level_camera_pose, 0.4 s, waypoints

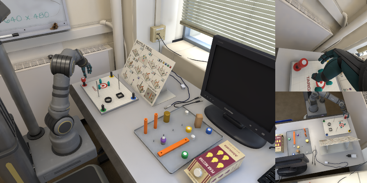R -341 696 1137, 0 100 0, 25 0 97, 42, tips 12 12 104, 20 67 106, 6 67 105. Base. Camera 1541, -1 60 80, 100 1 0
R415674534500600500525500597042t500500500i500500500m500500500 B500500500

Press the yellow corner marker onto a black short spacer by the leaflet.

R448664517500600500554500584042
